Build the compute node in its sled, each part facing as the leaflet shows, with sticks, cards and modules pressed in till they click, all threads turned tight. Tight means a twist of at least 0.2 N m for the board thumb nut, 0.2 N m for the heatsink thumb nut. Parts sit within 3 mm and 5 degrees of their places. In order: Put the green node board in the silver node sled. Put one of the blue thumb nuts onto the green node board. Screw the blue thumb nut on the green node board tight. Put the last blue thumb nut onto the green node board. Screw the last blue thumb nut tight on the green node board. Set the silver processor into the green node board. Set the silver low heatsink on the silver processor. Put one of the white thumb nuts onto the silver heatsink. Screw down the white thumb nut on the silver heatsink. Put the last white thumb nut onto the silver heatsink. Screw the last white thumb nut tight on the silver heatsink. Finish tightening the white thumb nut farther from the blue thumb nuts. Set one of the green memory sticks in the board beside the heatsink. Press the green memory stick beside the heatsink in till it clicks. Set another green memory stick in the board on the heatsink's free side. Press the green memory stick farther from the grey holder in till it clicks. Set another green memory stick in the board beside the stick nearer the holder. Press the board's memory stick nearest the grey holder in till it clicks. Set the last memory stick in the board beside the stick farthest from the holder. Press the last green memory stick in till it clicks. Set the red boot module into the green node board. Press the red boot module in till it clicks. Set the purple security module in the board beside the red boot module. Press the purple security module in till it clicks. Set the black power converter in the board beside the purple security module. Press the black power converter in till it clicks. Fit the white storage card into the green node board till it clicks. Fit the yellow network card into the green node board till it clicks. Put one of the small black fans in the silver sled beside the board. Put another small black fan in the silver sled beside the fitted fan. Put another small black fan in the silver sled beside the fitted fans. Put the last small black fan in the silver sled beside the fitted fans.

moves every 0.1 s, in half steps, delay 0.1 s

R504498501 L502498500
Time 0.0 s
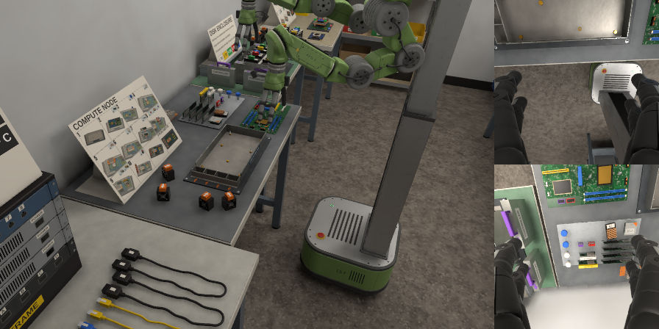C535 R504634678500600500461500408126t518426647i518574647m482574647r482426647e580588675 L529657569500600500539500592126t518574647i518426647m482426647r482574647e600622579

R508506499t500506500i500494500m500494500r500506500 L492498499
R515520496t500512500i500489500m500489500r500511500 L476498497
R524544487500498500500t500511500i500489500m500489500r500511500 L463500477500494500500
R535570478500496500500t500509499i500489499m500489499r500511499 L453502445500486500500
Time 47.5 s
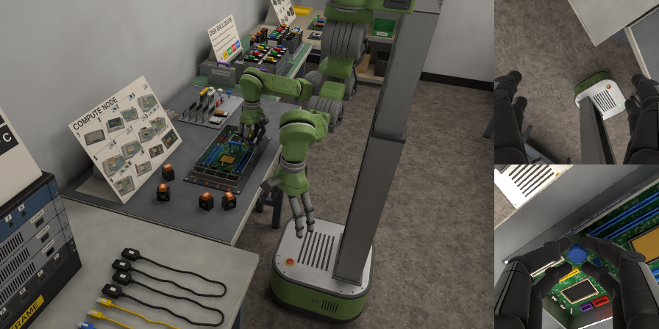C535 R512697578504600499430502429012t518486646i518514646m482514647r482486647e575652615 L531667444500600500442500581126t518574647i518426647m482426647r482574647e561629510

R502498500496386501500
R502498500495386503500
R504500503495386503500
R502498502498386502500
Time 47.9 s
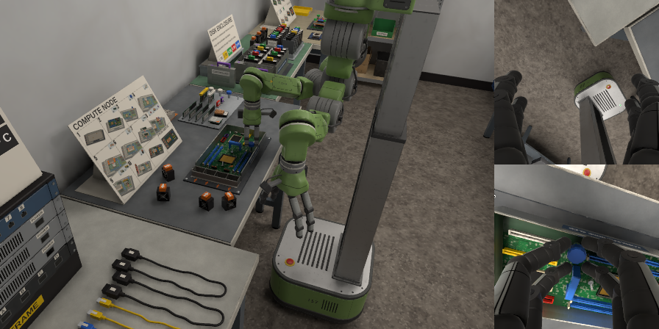C535 R512697578503600499508498400012t518486646i518514646m482514647r482486647e576650615 L531667444500600500442500581126t518574647i518426647m482426647r482574647e561629510

R502498502498386502500
R502498500496386501500
R502500500496386501500
R502498500495386503500
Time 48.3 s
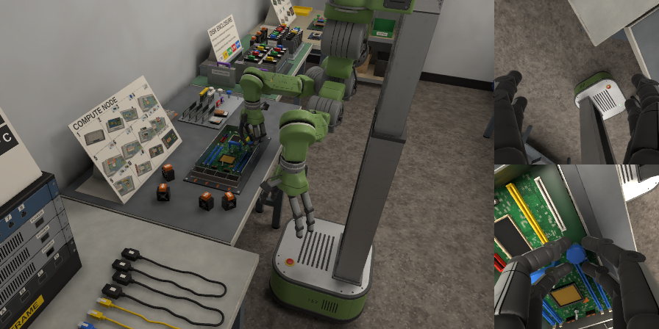C535 R512697578503600499587497451012t518486646i518514646m482514647r482486647e576647616 L531667444500600500442500581126t518574647i518426647m482426647r482574647e561629510

R504498501496386501500
R502498502496386501500
R502500502495386503500
R502500500495386503500
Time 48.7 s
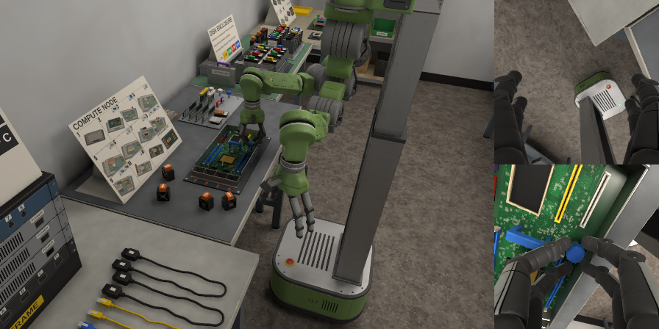C535 R512697578503600498597497524012t518486646i518514646m482514647r482486647e577645616 L531667444500600500442500581126t518574647i518426647m482426647r482574647e561629510

R502498500498386502500
R504498501498386502500
R502498500496386501500
R502498502496386501500
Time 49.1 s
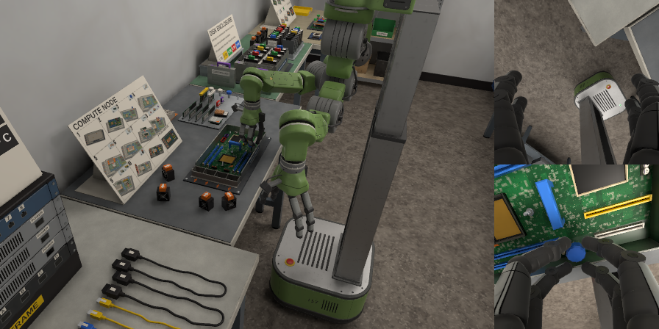C535 R512697578504600499545499589012t518486646i518514646m482514647r482486647e577642616 L531667444500600500442500581126t518574647i518426647m482426647r482574647e561629510

R502500502496386501500
R502500500496386501500
R502498500496386501500t500502500i500498500m500497500r500503500
R502500502496386501500t500504500i500495500m500495500r500505500
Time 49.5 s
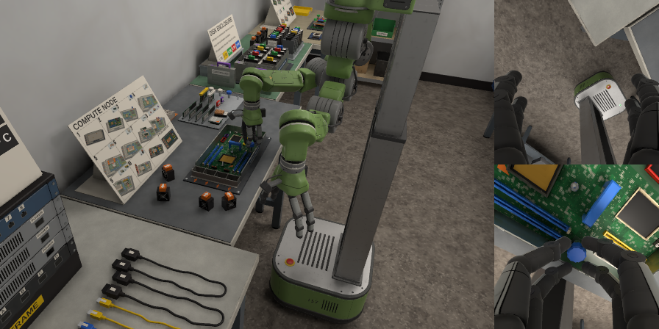C535 R512697578504600499462502592012t518486646i518514646m482514647r482486647e577639616 L531667444500600500442500581126t518574647i518426647m482426647r482574647e561629510

R502502502496392501500t500504500m500495500r500505500
R504500501496430501500t500504500i500495500m500495500r500506500
R504498501498478502500t500504500i500495500m500495500r500506500
R502498500502538500500t500504500i500499500m500495500
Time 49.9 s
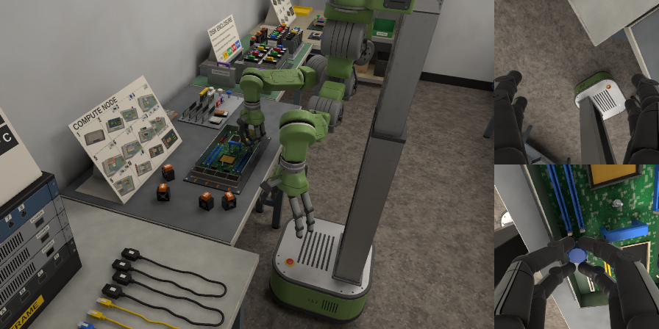C535 R512697578504600499415504552002t518491647i518509647m482508647r482493647e577636616 L531667444500600500442500581126t518574647i518426647m482426647r482574647e561629510

R502500500502588498500t500505498i500492496m500492496r500508496
R502500502504612499500t500517491i500475487m500476486r500524486
R504500503504614499500t500526483i500463474m500462472r500538472
R504498503504614499500t500533475i500455461m500454459r500546459
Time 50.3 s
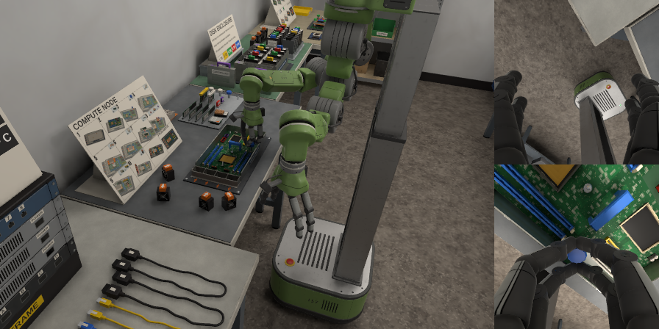C535 R512697578504600499463502593000t519494646i518505645m482506646r482495646e577638616 L531667444500600500442500581126t518574647i518426647m482426647r482574647e561629510

R504498503504614499500t500534474i500455459m500453457r500546457
R504498501504616499500
R504498501504614499500i500455460m500453458r500546458
R504498501504614499500
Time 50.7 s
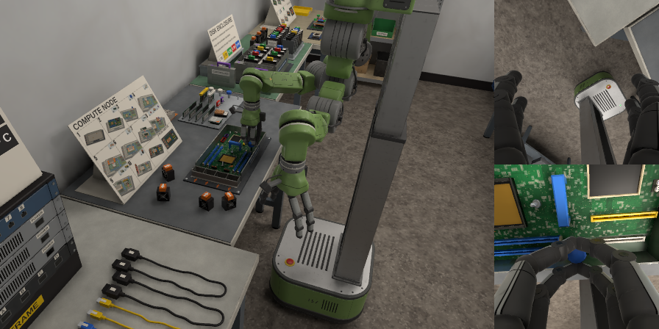C535 R512697578504600499547499588000t519495645i518504645m482505646r482496645e577642616 L531667444500600500442500582126t518574647i518426647m482426647r482574647e561629511

R504496501504616501500
R504498501504614501500
R502498500502614498500
R502496500502614498500
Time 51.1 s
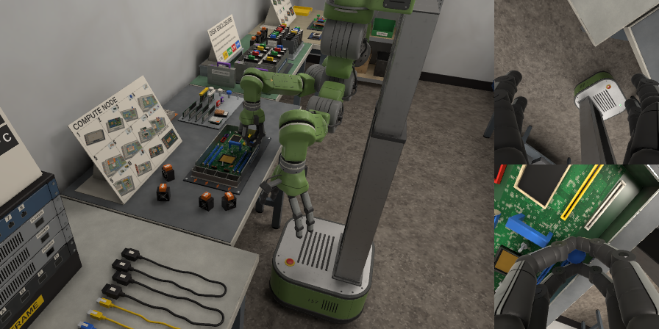C535 R512697578503600499597498523000t519495645i518504645m482505646r482496646e577645616 L531667444500600500442500582126t518574647i518426647m482426647r482574647e561629510

R504496503504614499500
R502498502504616499500
R502498502504616499500
R504498503504614499500
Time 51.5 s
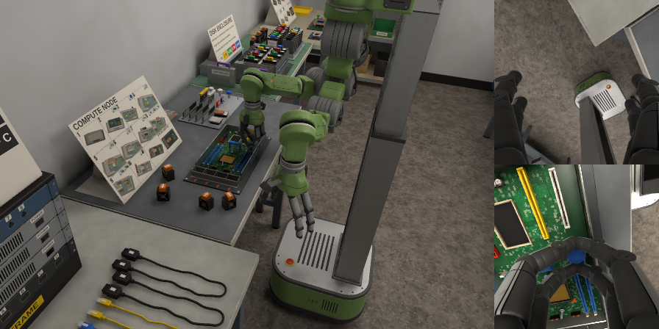C535 R512697578503600499580497440000t519495645i518504645m482505646r482496645e577648616 L531667444500600500442500581126t518574647i518426647m482426647r482574647e561629510

R504498503504614499500
R504498503502614498500
R504498503502614498500
R504498503504614499500
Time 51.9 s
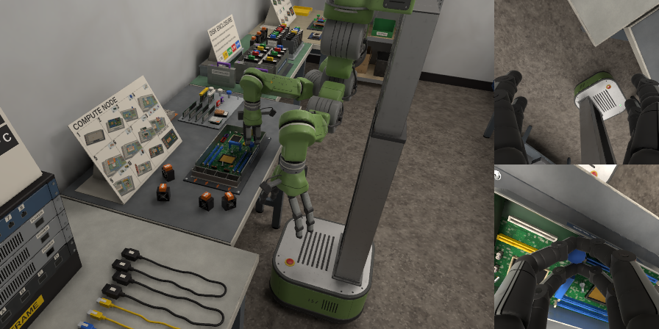C535 R512697578503600499507499400000t519495645i518504645m482505646r482496645e576651615 L531667444500600500442500581126t518574647i518426647m482426647r482574647e561629511

R504500503504614499500
R504500503502614498500
R504498503502614498500
R504498501504616499500
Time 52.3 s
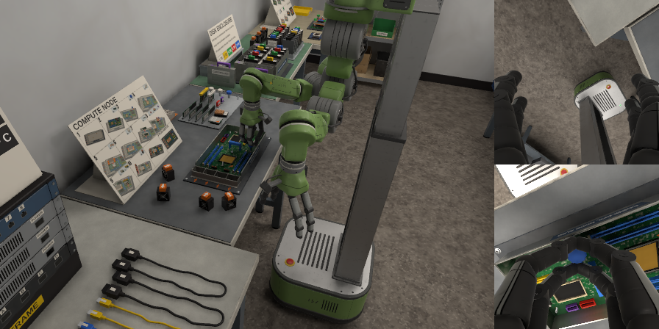C535 R511697578503600499429501430000t519496645i518504645m482505646r482496645e576653615 L531667444500600500442500582126t518574647i518426647m482426647r482574647e561629511

R504498501504614499500
R504498503504614499500
R504498501502608498500t499533476i500456461m500454459r500545459
R504500501502570498500t499524484i500465474m500463472r500536472
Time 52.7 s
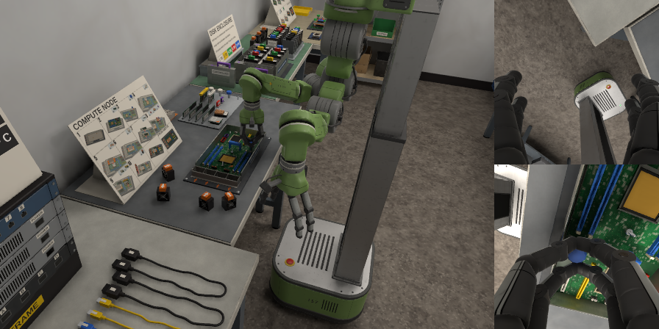C535 R511697578504600499400504508000t519495645i518504645m482505646r482496645e575654615 L531667444500600500442500582126t518574647i518426647m482426647r482574647e561629511

R504500501500530500500t499506496i500488493m500486492r500512492
R504500501500510500500t500492501i500507501m500506500r500492500
Rt500491502i500510502m500508501r500490501
hold
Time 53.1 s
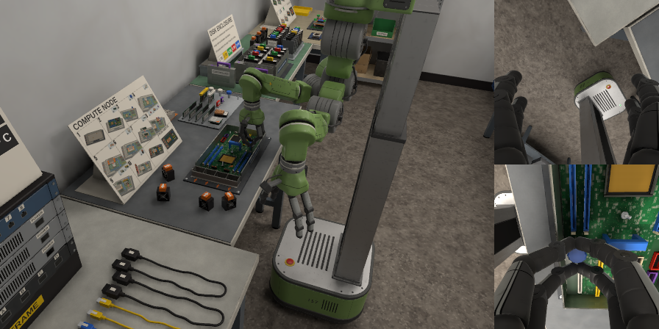C535 R512697578504600499405504531000t518491645i518505645m482507645r482493645e575655615 L531667444500600500442500582126t518574647i518426647m482426647r482574647e561629511

R502498502t500497501i500509502m500506501
Ri500505501
R502498502500492500500i500501500m500501500
R502498502498452502500
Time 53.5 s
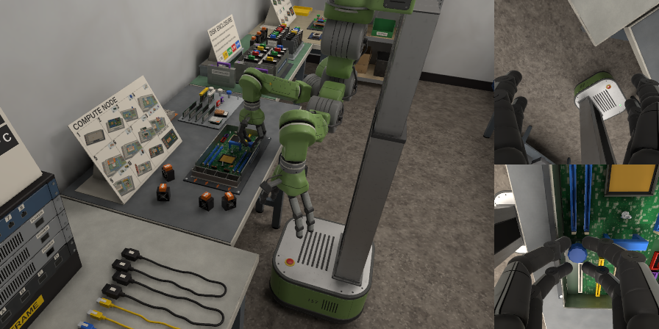C535 R512697578504600499405504530013t519486647i518515647m482514647r482487646e575655615 L531667444500600500442500581126t518574647i518426647m482426647r482574647e561629510

R502496500496408501500
R504496501496390501500
R504498501498386502500
R502498500498386502500
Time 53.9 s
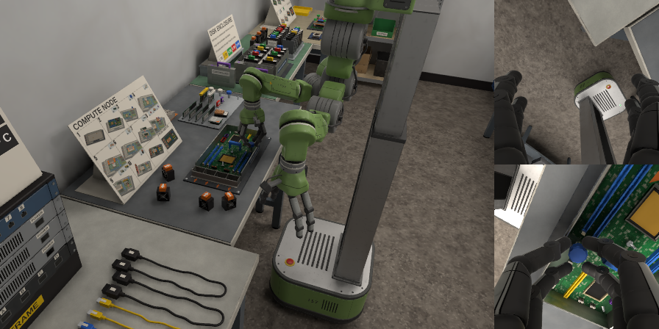C535 R512697578504600499406503465012t519486647i518514647m482514647r482486646e575654615 L531667444500600500442500582126t518574647i518426647m482426647r482574647e561629510

R502498500496386501500
R502500500496386501500
R502500502496386501500
R502498502496386501500
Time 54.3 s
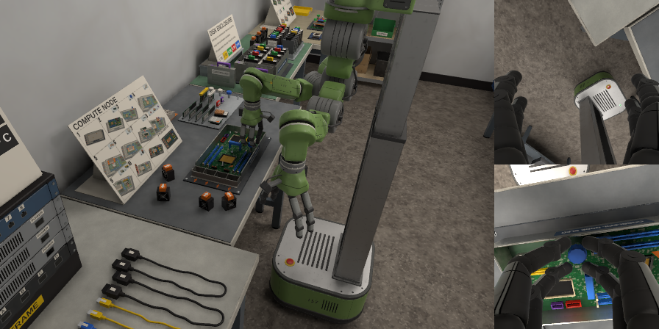C535 R512697578503600500466501406012t519486647i518514647m482514647r482486646e575652615 L531667444500600500442500581126t518574647i518426647m482426647r482574647e561629510

R502498502496386501500
R502498500496386501500
R502498500496386501500
R502500500495386503500
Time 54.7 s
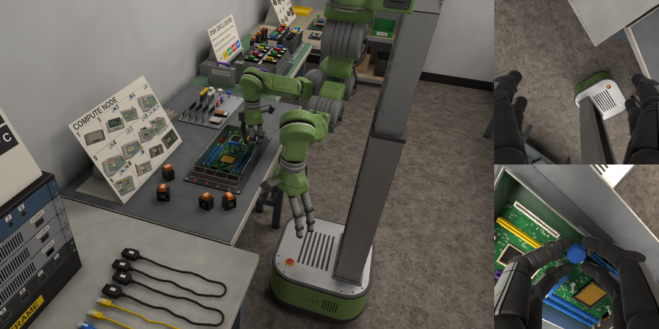C535 R512697578503600499549497413012t519486647i518514647m482514647r482486646e576650615 L531667444500600500442500581126t518574647i518426647m482426647r482574647e561629510

R504500501495386503500
R504498503496386501500
R502498502496386501500
R502500502497386504500
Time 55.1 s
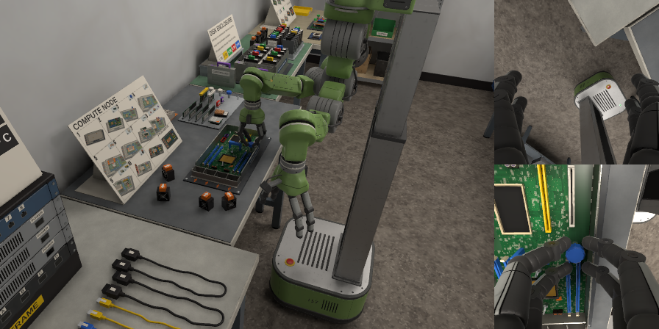C535 R512697578503600498598496481012t519486647i518514647m482514647r482486646e577648616 L531667444500600500442500581126t518574647i518426647m482426647r482574647e561629510

R502498500497386504500
R502498500496386501500
R502498500496386501500
R502500502496384501500
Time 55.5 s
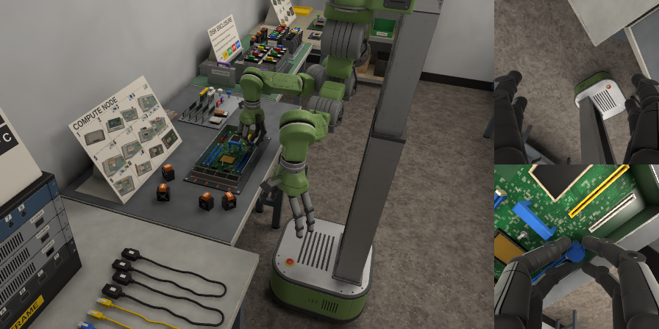C535 R512697578503600498578498562012t519486647i518514647m482514647r482486646e577645616 L531667444500600500442500581126t518574647i518426647m482426647r482574647e561629510

R502498500496384501500
R502498500495386503500
R504500501496388501500
R502498502496386501500
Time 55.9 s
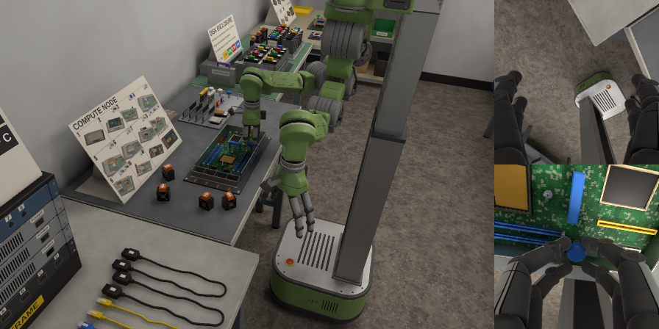C535 R512697578504600498504501600012t519486647i518514647m482514647r482486646e577642616 L531667444500600500442500581126t518574647i518426647m482426647r482574647e561629510

R502498502496384501500t500503500i500497500m500497500r500502500
R502500500495386503500t500506500i500495500m500495500r500505500
R502502500495394503500i500495500m500495500
R502500502498430502500t500506500i500495500m500495500r500505500
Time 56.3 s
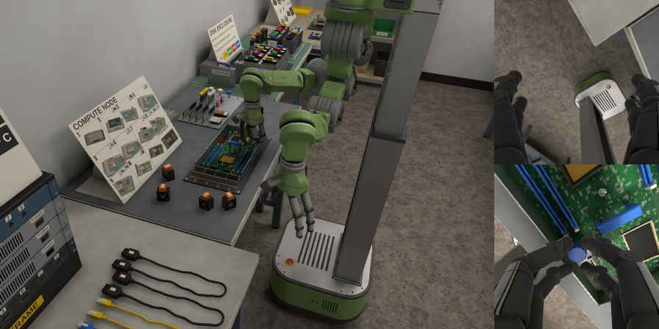C535 R512697578504600499427504568006t519490647i518512647m482511647r482489647e577639616 L531667444500600500442500581126t518574647i518426647m482426647r482574647e561629510

R504500503500478500500t500505500i500495500m500495500r500505500
R502500500502538500500i500494500m500495500r500505500
R502500500502588498500t500509496i500488495m500488495r500511495
R502498502502612498500t500524486i500468480m500468480r500531480
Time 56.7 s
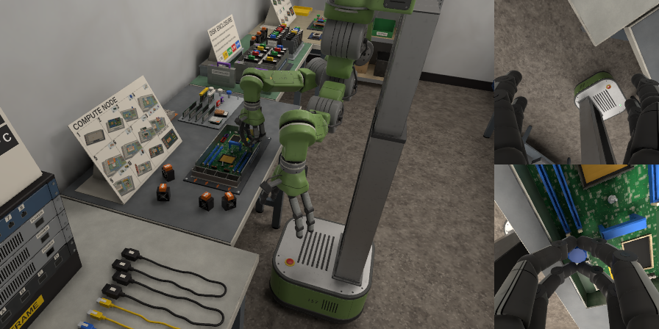C535 R512697578504600499428503569000t519494648i518507647m482507647r482493647e577639616 L531667444500600500442500581126t518574647i518426647m482426647r482574647e561629510

R504498503504616499500t500531479i500459468m500459468r500540469
R504498503504616499500t500537471i500452456m500452456r500546458e500506500
R504498501504614499500
R504498503504614499500i500453457
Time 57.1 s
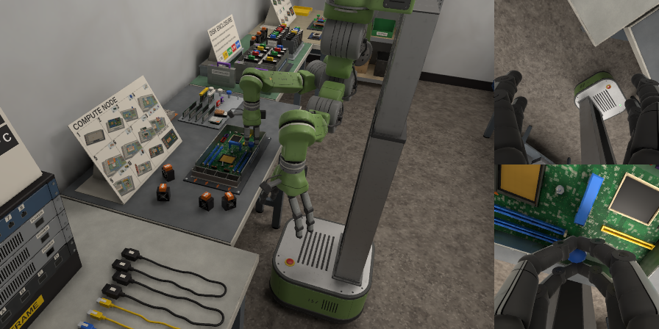C535 R512697578504600499506501600000t519496646i518505646m482505646r482496645e577641616 L531667444500600500442500582126t518574647i518426647m482426647r482574647e561629510

R504498503504614499500t499535472m500453457
R504498501504616499500
R504498501504616499500
R504498501504614499500t499535473
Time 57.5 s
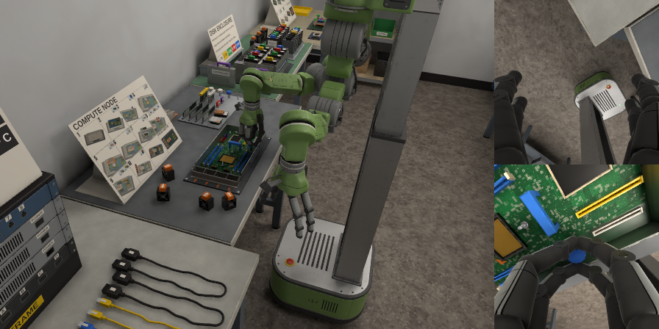C535 R512697578504600499580498561000t519497646i518505646m482505646r482496645e577644616 L531667444500600500442500581126t518574647i518426647m482426647r482574647e561629511

R504498501504614499500
R504498501504614499500
R502498500504614499500
R502498502504614499500
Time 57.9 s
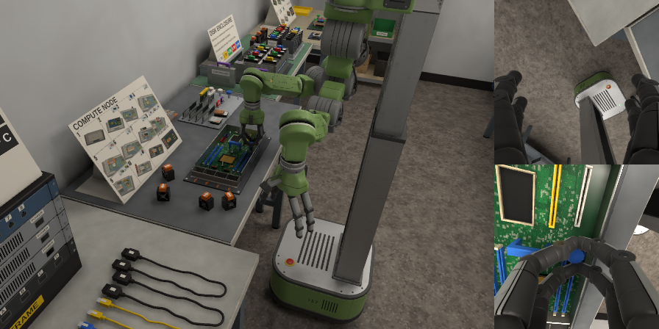C535 R512697578503600499598497479000t519497646i518505646m482505646r482496645e577647616 L531667444500600500442500582126t518574647i518426647m482426647r482574647e561629511

R504498503504614499500
R502498502504614499500
R502498502504614499500
R504498503504614499500
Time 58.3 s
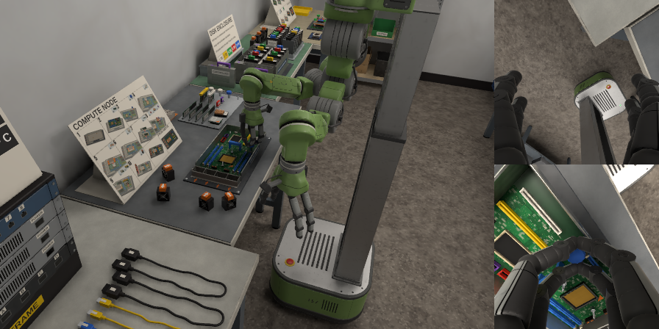C535 R512697578503600499538498408000t519497646i518505646m482505646r482497645e576650615 L531667444500600500442500581126t518574647i518426647m482426647r482574647e561629511

R504500503504614499500
R504500503504614499500
R504502503504614499500
R505502503504614499500
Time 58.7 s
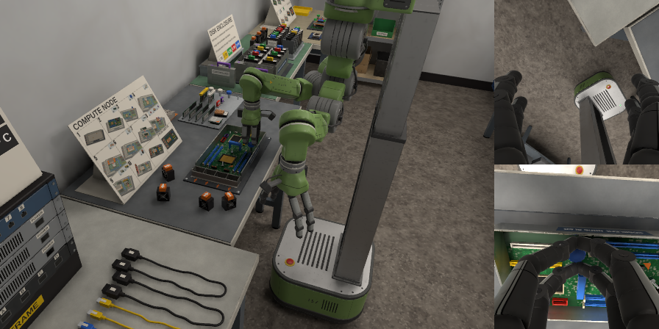C535 R512697578503600500455501411000t519497646i518505646m482505646r482497645e575652615 L531667444500600500442500582126t518574647i518426647m482426647r482574647e561629511

R504500501502616498500
R504500501502616498500t500533475i500455461m500455461r500542463
R504500501504614499500i500454460m500454460r500543462
R502500500504614499500t500535473i500453457m500453457r500545460
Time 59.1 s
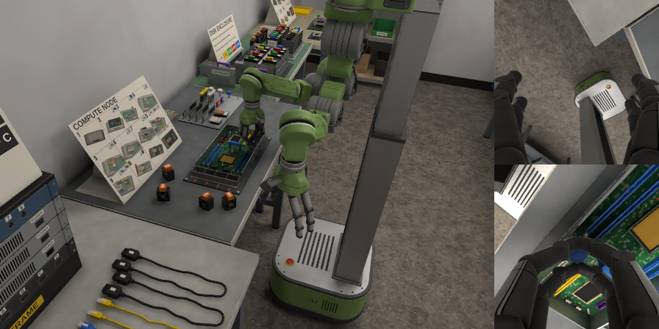C535 R512697578504600499406503466000t519497646i518505646m482505646r482497645e575654615 L531667444500600500442500582126t518574647i518426647m482426647r482574647e561629511

R502500500504606499500t499533476i500456462m500455462r500542464
R502500502502572500500t499524484i500465474m500464474r500533476
R502500502500532500500t499505495i500487492m500487492r500510493
Rt500491500i500506500m500506500r500492501
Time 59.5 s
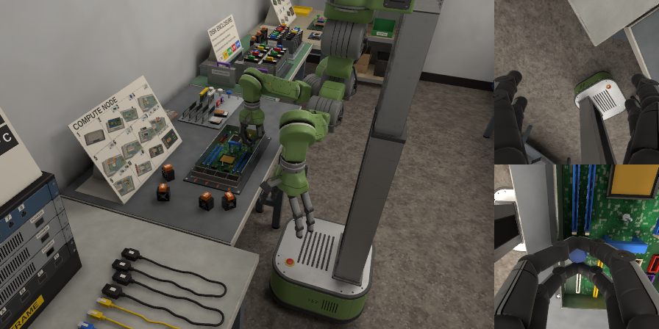C535 R512697578504600499404504529000t519496646i518505646m482506646r482497645e575655615 L531667444500600500442500581126t518574647i518426647m482426647r482574647e561629511

Rt500491501i500509501m500508500r500489502
Rt500493501r500491502
Ri500510502
R502496502500494502500t500498500i500508501m500503500r500497500
